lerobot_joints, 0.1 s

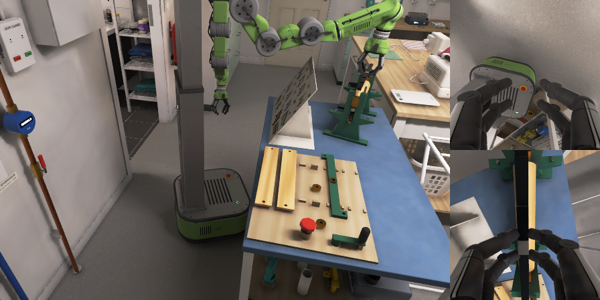R joints 13 39 54 20 116 155 143, 626 -317 1114, -4 3 -100, 75 -66 -5, 9, tips 19 -14 145, 18 10 145, -18 10 145, -18 -15 145. L joints 74 -5 -2 68 155 87 -88, 135 388 603, -6 -20 -98, 98 19 -10, 40, tips 18 28 147, 18 -27 147, -18 -27 147, -18 27 147. Torso joints 780. Base. Camera -276 -1438 1574, 20 80 -56, 97 -22 3
{"right_j1.pos": 12.9, "right_j2.pos": 38.9, "right_j3.pos": 54.3, "right_j4.pos": 19.8, "right_j5.pos": 115.6, "right_j6.pos": 154.6, "right_j7.pos": 143.4, "right_grip.pos": 7, "right_thumb_x.pos": 18.7, "right_thumb_y.pos": -14.4, "right_thumb_z.pos": 144.8, "right_index_x.pos": 18.4, "right_index_y.pos": 10.2, "right_index_z.pos": 145.1, "right_middle_x.pos": -18.4, "right_middle_y.pos": 10.0, "right_middle_z.pos": 145.2, "right_ring_x.pos": -18.4, "right_ring_y.pos": -14.6, "right_ring_z.pos": 145.4, "left_j1.pos": 74.3, "left_j2.pos": -5.4, "left_j3.pos": -1.7, "left_j4.pos": 68.4, "left_j5.pos": 154.5, "left_j6.pos": 87.1, "left_j7.pos": -88.3, "left_grip.pos": 31, "left_thumb_x.pos": 18.4, "left_thumb_y.pos": 28.2, "left_thumb_z.pos": 146.8, "left_index_x.pos": 18.4, "left_index_y.pos": -27.4, "left_index_z.pos": 146.8, "left_middle_x.pos": -18.4, "left_middle_y.pos": -27.4, "left_middle_z.pos": 146.8, "left_ring_x.pos": -18.4, "left_ring_y.pos": 27.4, "left_ring_z.pos": 146.8, "t1.pos": 780.1, "forward.pos": 0.0, "left.pos": 0.0, "turn_left.pos": 0.0}

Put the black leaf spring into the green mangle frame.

{"right_j1.pos": 12.7, "right_j2.pos": 36.5, "right_j3.pos": 52.0, "right_j4.pos": 24.0, "right_j5.pos": 117.2, "right_j6.pos": 152.5, "right_j7.pos": 145.2, "right_grip.pos": 0, "right_thumb_x.pos": 18.6, "right_thumb_y.pos": 21.0, "right_thumb_z.pos": 121.4, "right_index_x.pos": 18.4, "right_index_y.pos": -37.6, "right_index_z.pos": 103.5, "right_middle_x.pos": -18.4, "right_middle_y.pos": -39.0, "right_middle_z.pos": 100.3, "right_ring_x.pos": -18.4, "right_ring_y.pos": 35.2, "right_ring_z.pos": 104.7, "left_j1.pos": 74.3, "left_j2.pos": -5.4, "left_j3.pos": -1.6, "left_j4.pos": 68.4, "left_j5.pos": 154.5, "left_j6.pos": 87.2, "left_j7.pos": -88.4, "left_grip.pos": 32, "left_thumb_x.pos": 18.4, "left_thumb_y.pos": 28.6, "left_thumb_z.pos": 146.9, "left_index_x.pos": 18.4, "left_index_y.pos": -27.7, "left_index_z.pos": 146.9, "left_middle_x.pos": -18.4, "left_middle_y.pos": -27.7, "left_middle_z.pos": 146.9, "left_ring_x.pos": -18.4, "left_ring_y.pos": 27.7, "left_ring_z.pos": 146.9, "t1.pos": 780.1, "forward.pos": 0.0, "left.pos": 0.1, "turn_left.pos": 0.0}
